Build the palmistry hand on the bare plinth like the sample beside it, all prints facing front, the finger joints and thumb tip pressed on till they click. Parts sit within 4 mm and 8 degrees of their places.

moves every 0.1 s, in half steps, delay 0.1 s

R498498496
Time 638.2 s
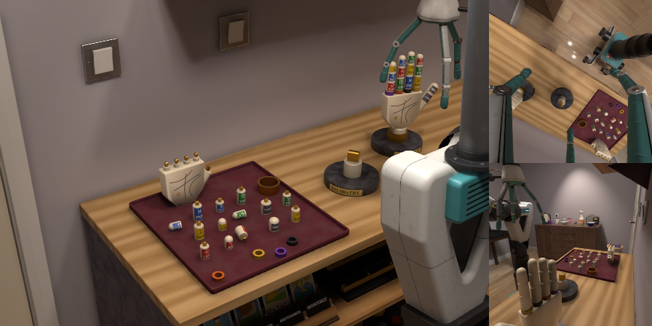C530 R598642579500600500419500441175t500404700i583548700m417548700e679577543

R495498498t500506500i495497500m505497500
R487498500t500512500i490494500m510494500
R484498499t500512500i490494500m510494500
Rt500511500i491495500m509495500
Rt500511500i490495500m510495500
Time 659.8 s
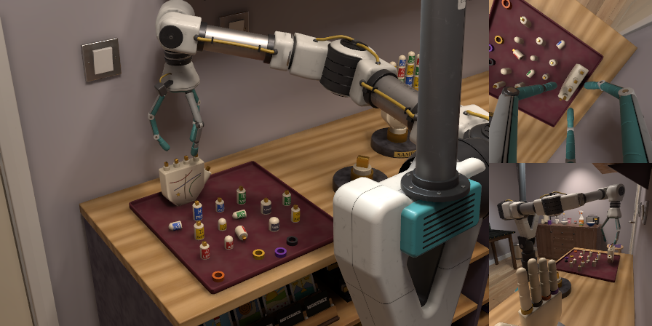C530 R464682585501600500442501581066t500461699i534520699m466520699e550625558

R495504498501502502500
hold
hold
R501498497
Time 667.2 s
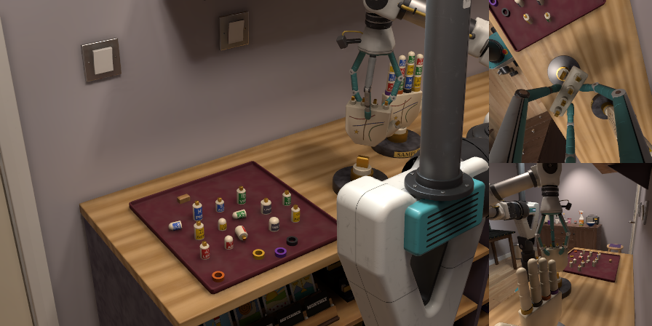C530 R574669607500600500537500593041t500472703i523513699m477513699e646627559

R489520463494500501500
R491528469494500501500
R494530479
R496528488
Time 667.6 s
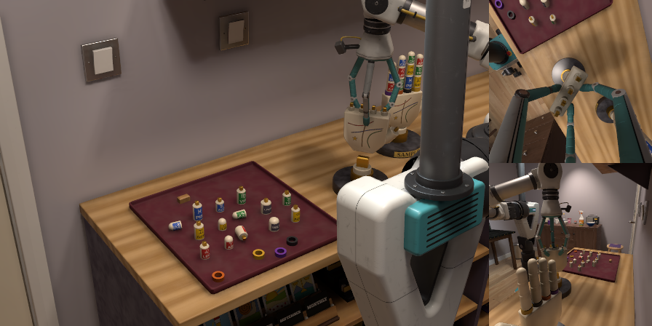C530 R573672603500600497537503593041t500472703i523513699m477513699e647628558

R498528492
R500528496
R500530496e509504496
R501528497
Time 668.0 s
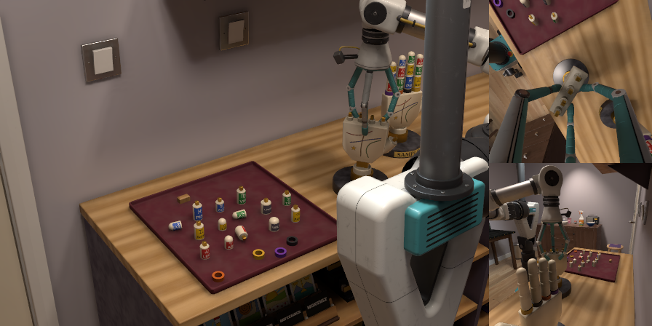C530 R572678601500600496537504593041t500472703i523513699m477513699e648629558

R498518496
hold
hold
hold
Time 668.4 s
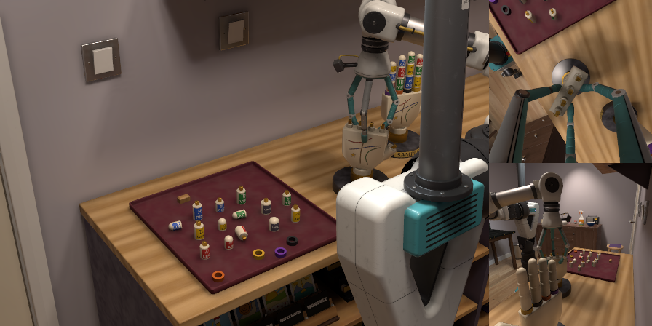C530 R572682601500600496537504593041t500472703i523513699m477513699e649630557

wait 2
Rt500492499i508505500m492505500
Rt500493499
R501496497t500493499i509505500m491505500
R501500497t500492499i509505500m491505500
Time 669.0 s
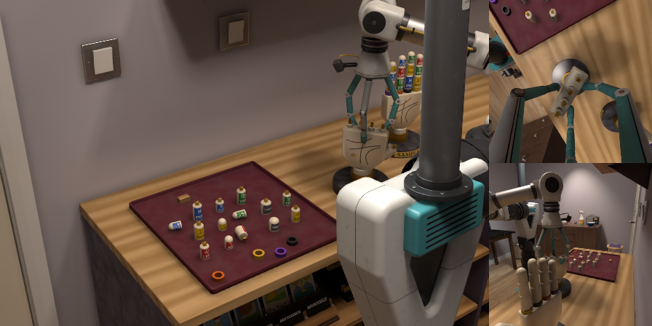C530 R572682601500600496537504593055t500466702i530517699m471517699e649630557

R501500497t500494499i505503500m495503500
Rt500495498i502502500
hold
Rt500500499i499500500m500499500
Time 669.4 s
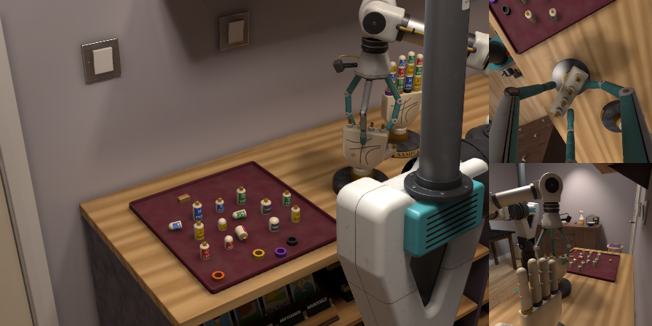C530 R572682601500600496537504593069t500459700i536520699m465521699e649630557

hold
Rt500501500
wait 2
R498474496t500506500i495497500m505498500
R497452495t500511500i490495500m510495500
R485426478503498501500t500512500i490494500m510495500
R471420459503494501500t500511500i490494500m510494500
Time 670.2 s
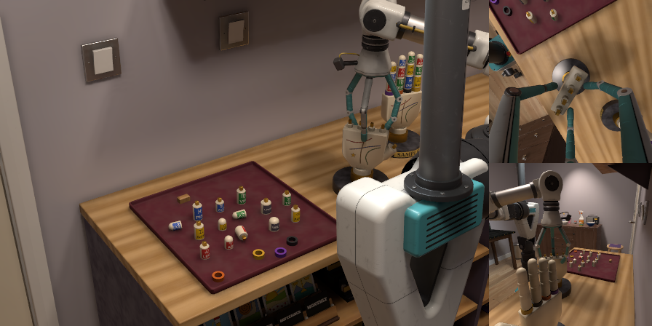C530 R572680601500600496537504593057t500465700i530518699m469518699e648629558

R450440431502490499500t500506500i496497500m504498500
R433472410502486499500t500504500i496498500m504498500
R422504396500484500500t500504499i496498499m503498499
R419520391500482500500t500510497i488493497m511493497e470498515
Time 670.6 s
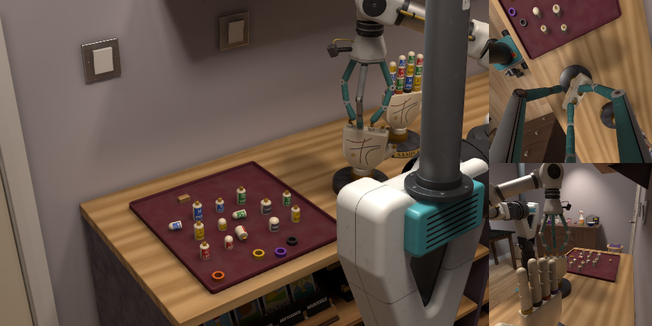C530 R566670593500600497532503595037t500476700i522512699m478513699e645626559

R419530391501482502500t500501500i499499500m500499500e470502515
R419536391501482502500t500496501i503502501m498501501e460502518
R422546391501482502500m495503502e458506519
R424554395500482500500
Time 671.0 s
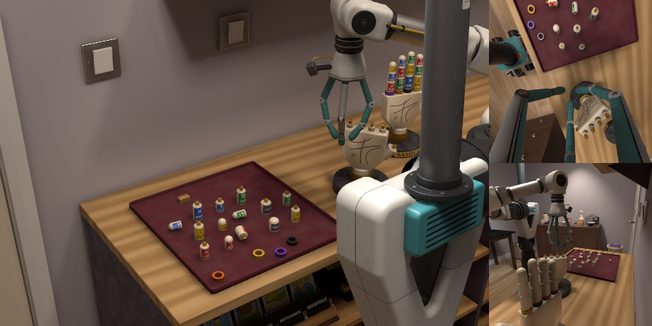C530 R553674577500600498523502597029t500479699i517510699m481511699e639626562

R425560399500482500500
R426566400500484500500
R429568401501484502500
R430570403501484502500
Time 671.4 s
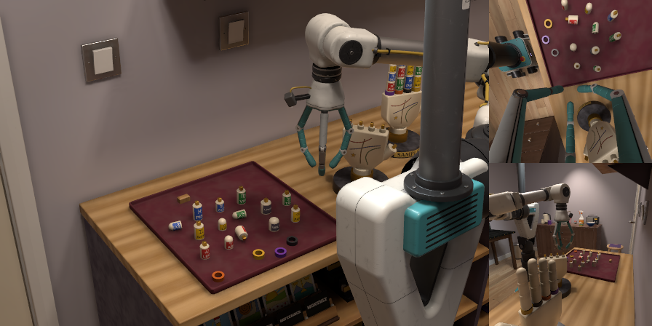C530 R540684561501600499513501599034t500477699i520512699m480512699e629628566

R433570406503482501500
R438570415503484501500
R452564435501488502500
R470556457
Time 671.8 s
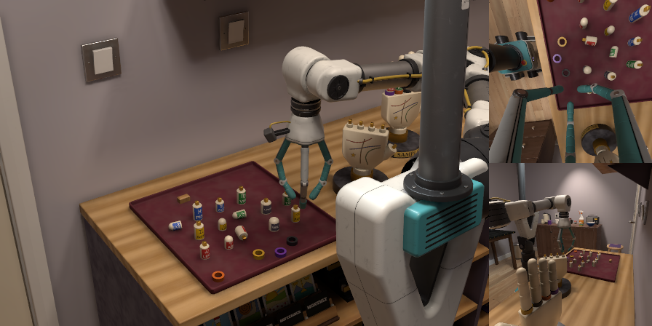C530 R529696547501600500504500600034t500477699i520512699m480512699e616633570

R486538476
hold
hold
hold
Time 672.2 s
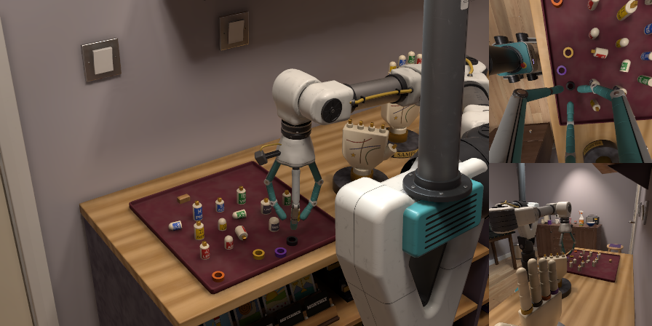C530 R525703541500600500502500600034t500477699i520512699m480512699e611638571

hold
hold
hold
R500498500
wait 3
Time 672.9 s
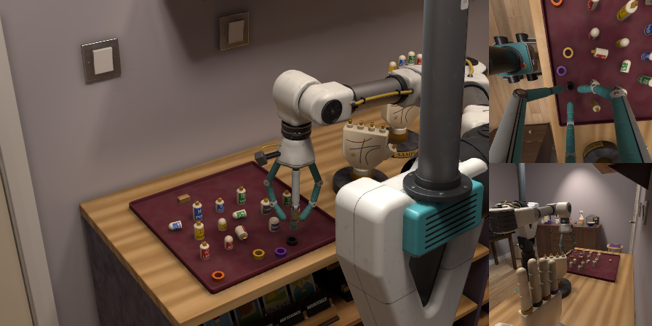C530 R525703542500600500501500600034t500477699i520512699m480512699e612638570

R501498497
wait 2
R499498498500484500500
R499498498500470500500
R499500498500458500500e506496499
R498500496502454499500
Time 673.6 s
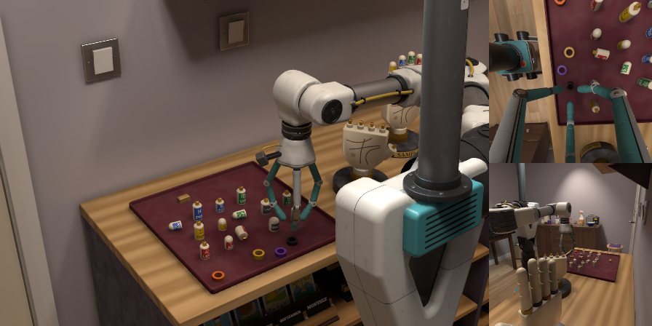C530 R525703542500600500495500600034t500477699i520512699m480512699e612638570

R498500496502452499500
R500502496500450500500
R501502497500450500500
R501502497500450500500
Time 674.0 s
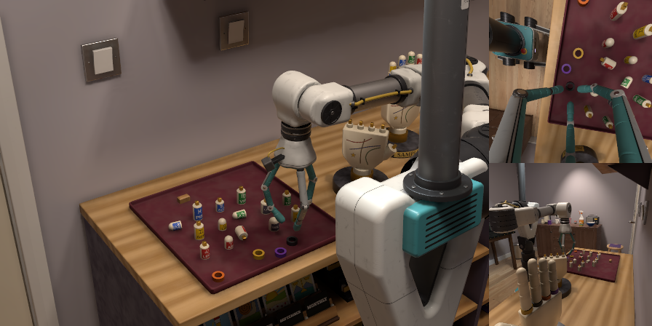C530 R525704542500600500470500595034t500477699i520512699m480512699e611637570

R499500498500450500500
R498500496500450500500
R498500496500452500500
R498502496500452500500
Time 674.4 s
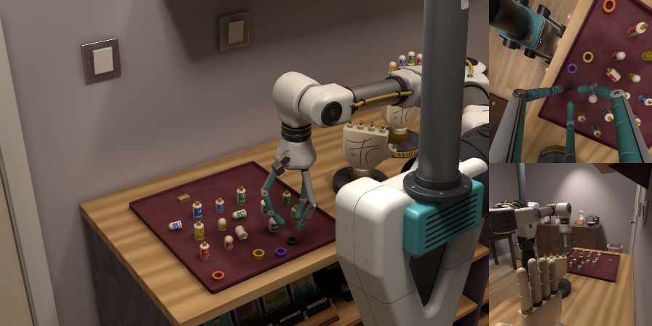C530 R525704542500600500445500583034t500477699i520512699m480512699e612638570

R499502498500452500500
R499502498500450500500
R499500498500450500500e506496499
R500500496500450500500
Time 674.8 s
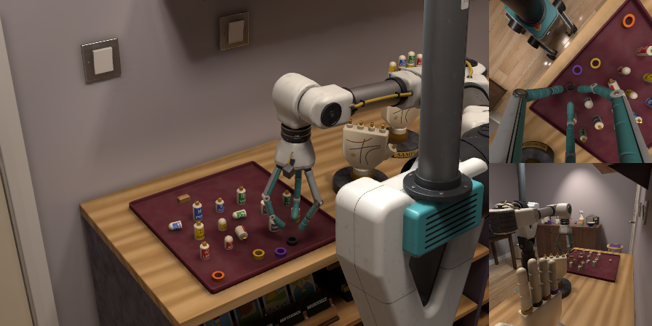C530 R525705542500600500424500565034t500477699i520512699m480512699e612639570

R500500496502450499500
R500500496500450500500
R499500498500450500500
R499502498500452500500
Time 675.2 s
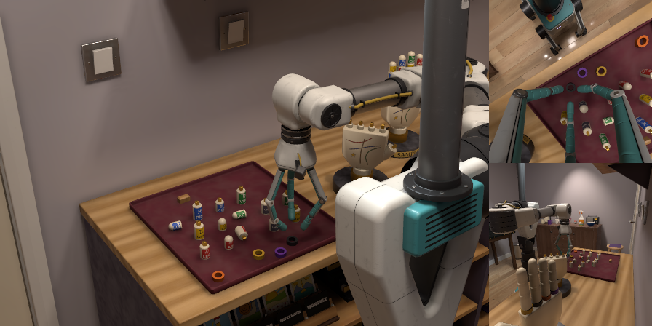C530 R525705541500600500408500539034t500477699i520512699m480512699e612638570

R499502498500452500500
R498502496500452500500
R500502496500450500500
R500504496500452500500
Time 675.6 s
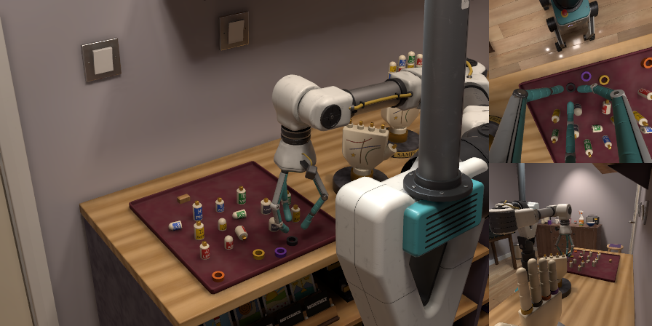C530 R525706542500600500401500516034t500477699i520512699m480512699e612639570

R501524497500466500500
R499546498500480500500
R499554498e505524497
R499548498
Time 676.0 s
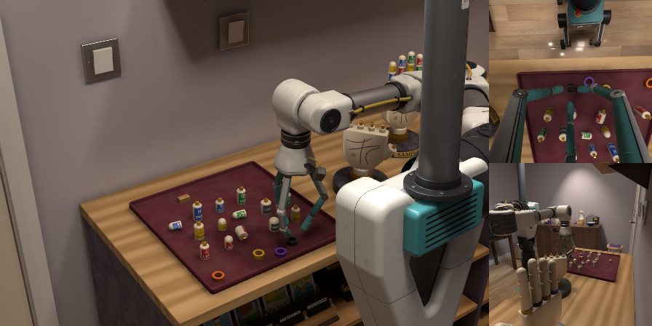C530 R525709541500600500400500495034t500477699i520512699m480512699e612641570

R501530497
hold
hold
hold
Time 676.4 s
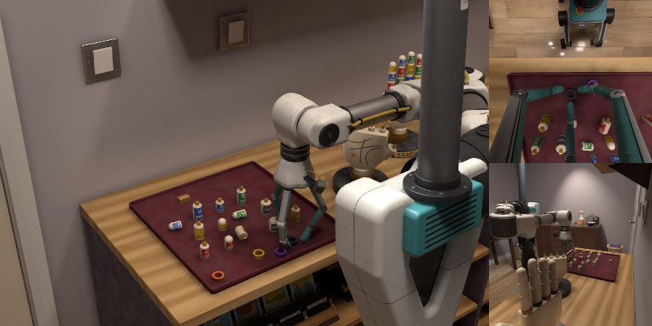C530 R525716542500600500400500493034t500477699i520512699m480512699e612643570

hold
Rt500505500i496498500m504498500
hold
Rt500505500i496498500m504498500
Rt500505500i496498500m504498500
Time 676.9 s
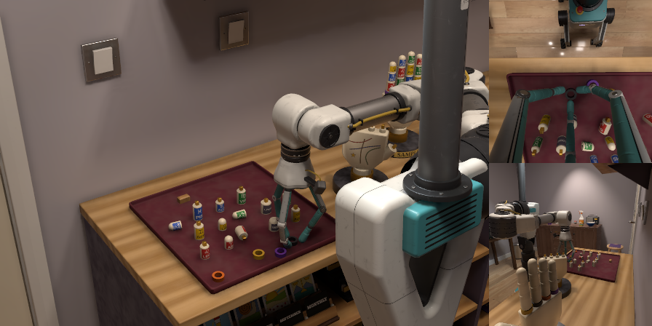C530 R525716542500600500400500494026t500481699i517510699m483510699e612643570

Rt500505500i497498500m504498500
Rt500501500i501500500m504498500
R498498496t500503499i497497499m504498499
Rt500507498i491494497m508495497
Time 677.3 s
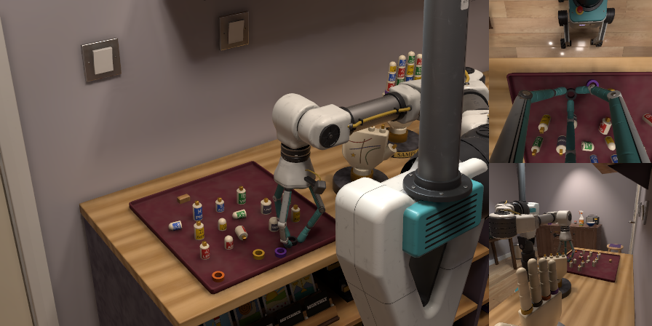C530 R525716542500600500400500494022t500484700i516510700m485509700e612643570

Rt500511496i485492495m512492495
Rt500511496m513492495
hold
Ri486492495
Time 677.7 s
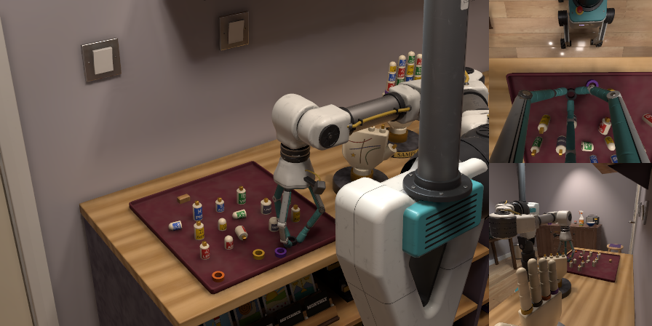C530 R525716541500600500400500494019t500485699i514509699m486509699e612643570

hold
Rt500509497
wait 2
R501476497
R504452503502502499500
R516424519502510499500
R532410538500518500500
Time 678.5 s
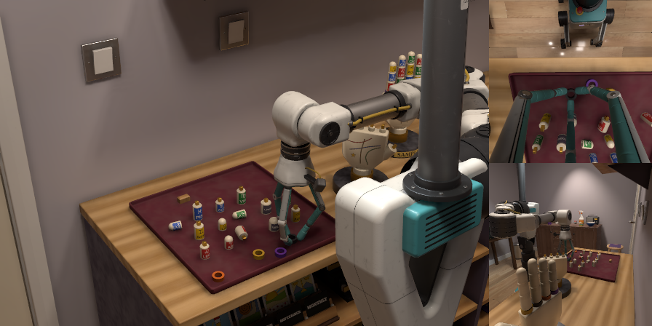C530 R525713542500600500400500494019t500485699i514509699m486509699e612642570

R550408560500528500500
R564412575500536500500
R571418585500542500500
R573420589500544500500
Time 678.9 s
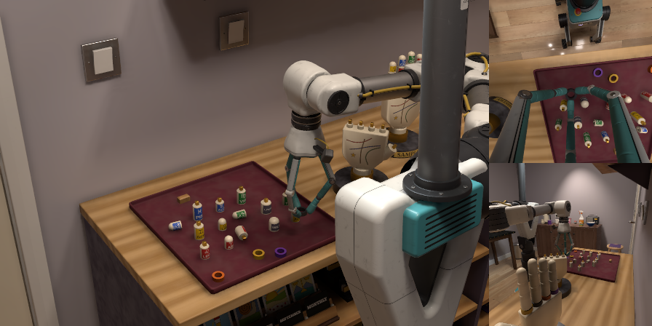C530 R532700550500600500400500507019t500485699i514509699m486509699e621635569

R574422591500544500500e584466472
R576422590499542498500
R576424590499542498500
R576424590501542497500
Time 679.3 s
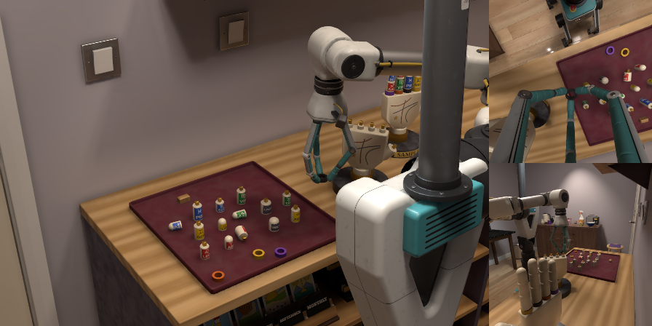C530 R544687564500600500405500530019t500485699i514509699m486509699e634630565

R576424590502542499500
R574424591502544499500
R577428592502544499500
R577432593500544500500
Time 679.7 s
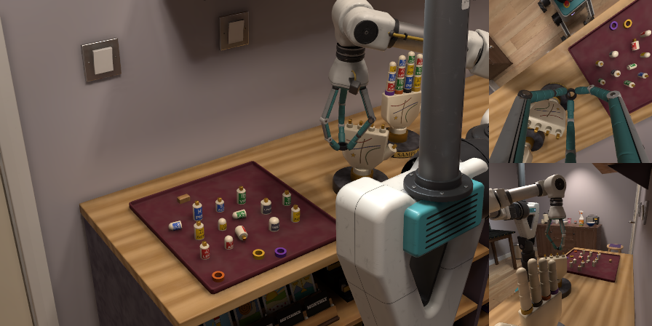C530 R556676579500600500414500552019t500485699i514509699m486509699e643627560

R577438593502542499500e528488484
R575448588502538499500e521490488
R560472571502530499500e515492490
R542498548501522497500
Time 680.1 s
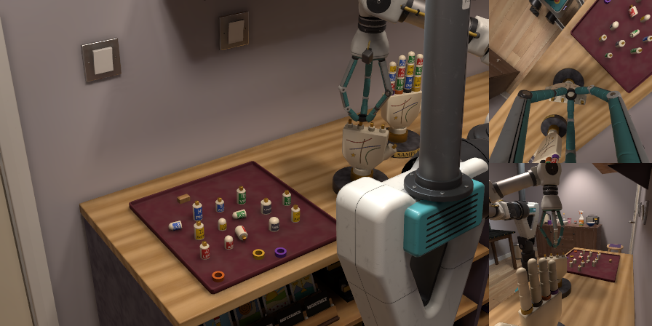C530 R569666594499600500429500570019t500485699i514509699m486509699e647625558

R523508524
R509508509502506499500
hold
R499498498
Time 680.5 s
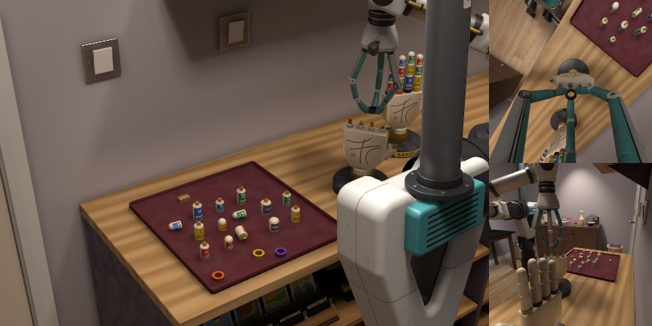C530 R574666601500600499436501577019t500485699i514509699m486509699e649625557

hold
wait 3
R497496495
hold
hold
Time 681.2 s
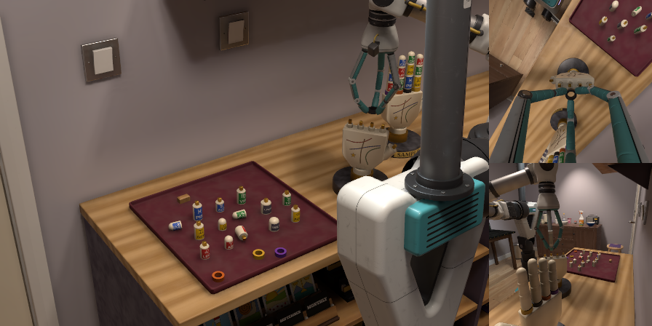C530 R574666601500600500436500577019t500485699i514509699m486509699e649625557

Rt500508497i485492494m513491494
hold
hold
Ri486493495m513493496
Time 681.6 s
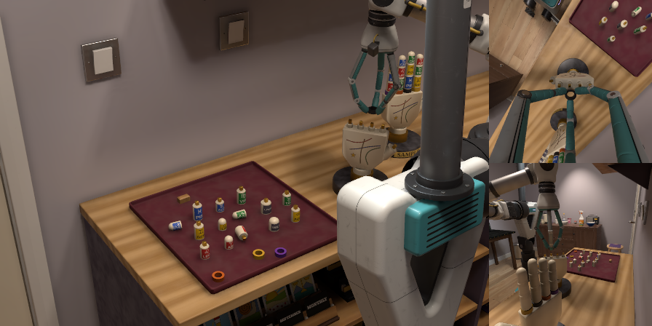C530 R574666601500600500436500577019t500484699i514509699m485508699e649625557

hold
hold
hold
hold
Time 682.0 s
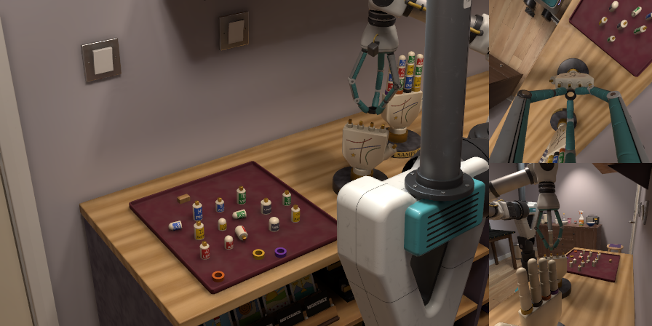C530 R574666601500600500436500577019t500485699i513509699m485508699e649625557

R501510488501500502500t500509498i487492495m514493495
R499522480
R499536480
R499542485501498502500
R499538494
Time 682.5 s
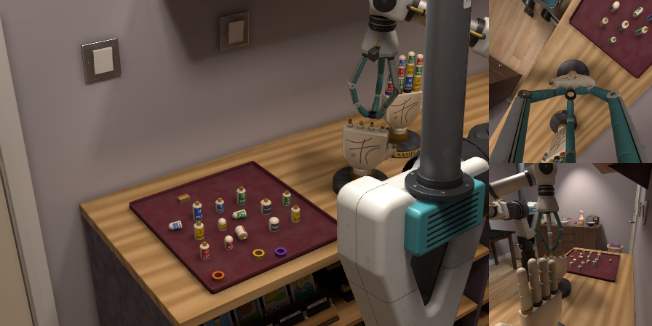C530 R574669599499600500436499577019t500485699i514508699m485508699e650626556

R500530496
R500522496
R500516496
R500510496
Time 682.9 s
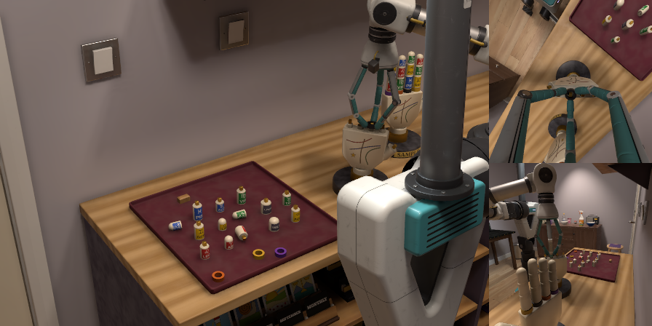C530 R574675599499600500435499576019t500485699i514508699m485508699e652627555

hold
R499500498
hold
hold
hold
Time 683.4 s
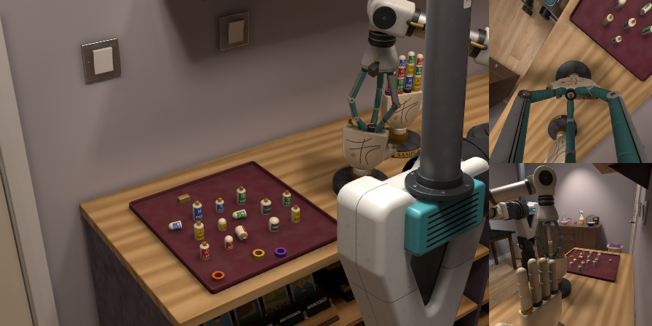C530 R574677599499600500435499576019t500485699i514508699m485508699e653628555

Rt500505499i493496498m507496498
Rt500499500i500500501m500500501
Ri501500500m499501500
Rt500498500i501501500m499501500
Rt500498500i501501499m498501499
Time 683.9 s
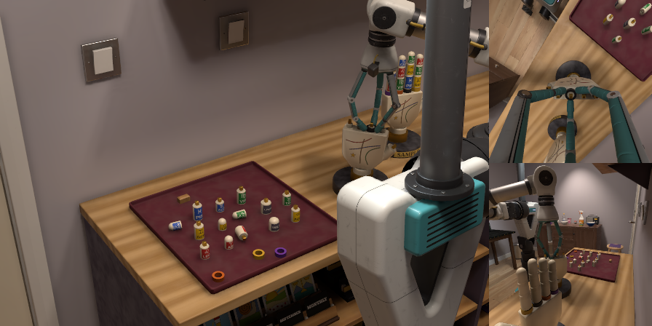C530 R574677599499600500435499576022t500483699i515509700m484509700e652628555

Rt500497500i502501500
Rt500497500m498501500
Rt500497500i501501500
R500486496
R497464495
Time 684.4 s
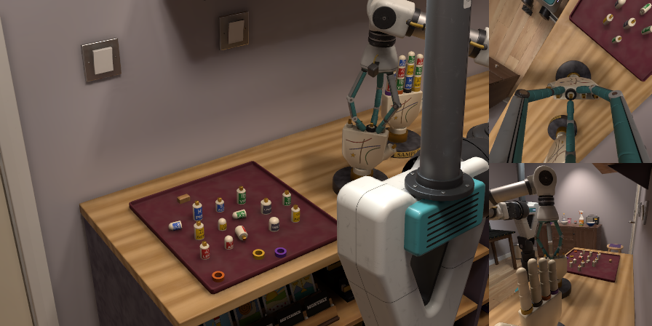C530 R574677599499600500435499576028t500480699i517511699m482510699e652628555

R483450479500504500500
R458452456500512500500
R432470431500520500500i501500500
R413494414500526500500
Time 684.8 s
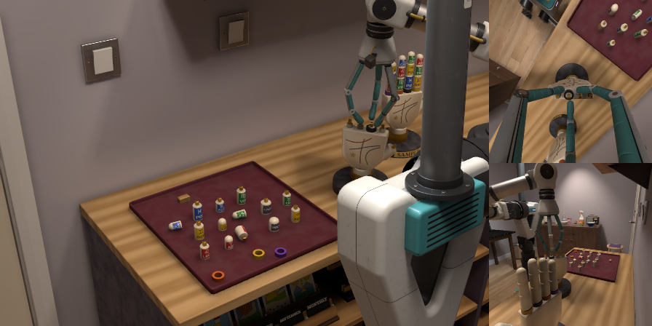C530 R571670595498600501438499578029t500479699i517511699m482510699e651627556

R406514404499528498500e452492526
R401524399499528498500e451492527
R400526398500528500500
R400528398500528500500
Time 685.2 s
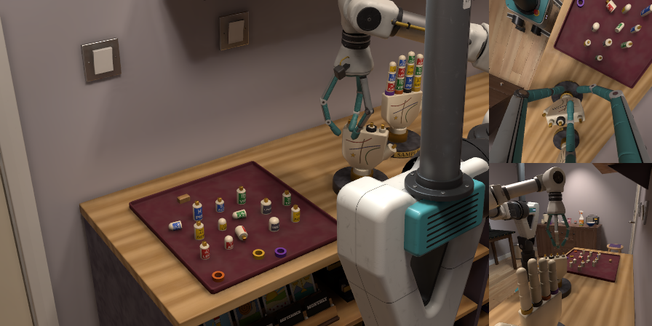C530 R555672581499600501451499587029t500479699i518511699m482510699e643625560

R400528398498530501500
R401530399498530501500
R401528399498530501500
R400528398498528501500e405494525
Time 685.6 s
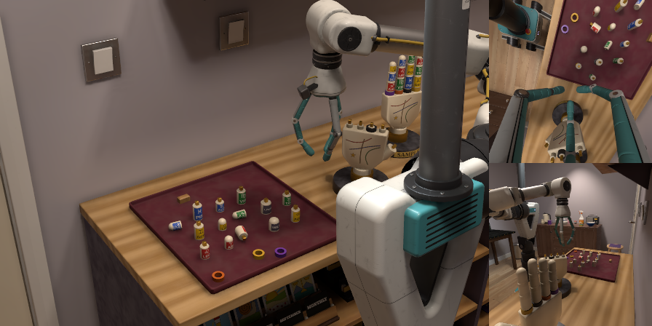C530 R539677565500600501465499594029t500479699i518511699m482510699e631624566

R400528398498528501500
R400528398498528501500
R403530399500528500500
R403532399500530500500
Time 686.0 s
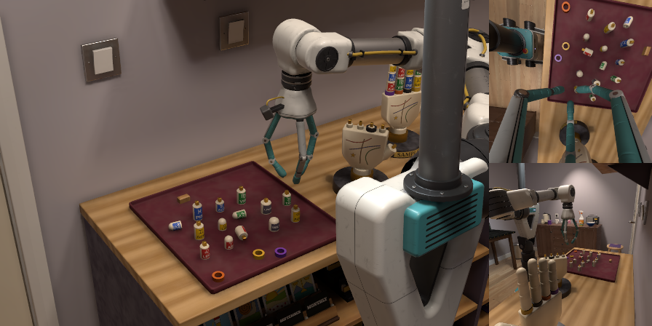C530 R523682550500600500480500598029t500479699i518511699m482510699e613623570

R401536399500530500500
R402540401499530503500
R404544400499528503500e381514490
R406546404501528502500e379514482
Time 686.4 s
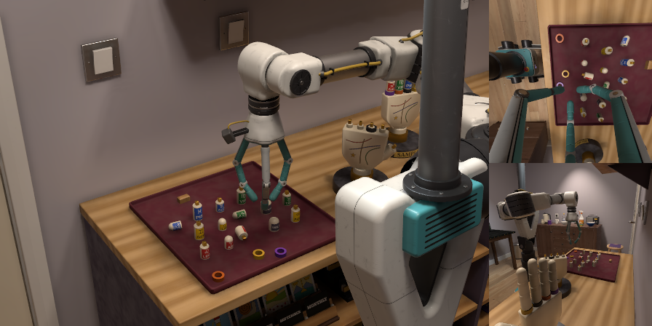C530 R507688535500600500497500600029t500479699i518511699m482510699e593624571

R408550405500528500500e381518476
R410552408500528500500e386524472
R425552421498524501500
R447552443499516503500
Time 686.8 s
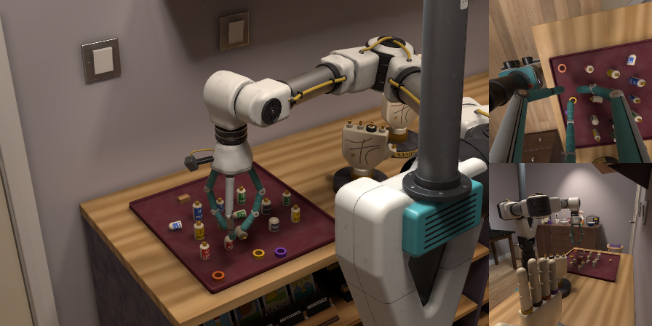C530 R492696520501600500512500599029t500479699i518511699m482510699e572626568

R470542466499510503500
R488528484
hold
hold
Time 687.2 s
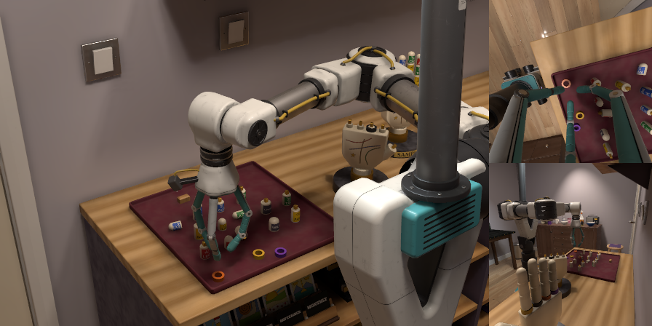C530 R487703515500600500518500598029t500479699i518511699m482510699e564631565

hold
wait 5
Rt500495500i497498501m503498501
hold
Rt500494501i497498501m504498501
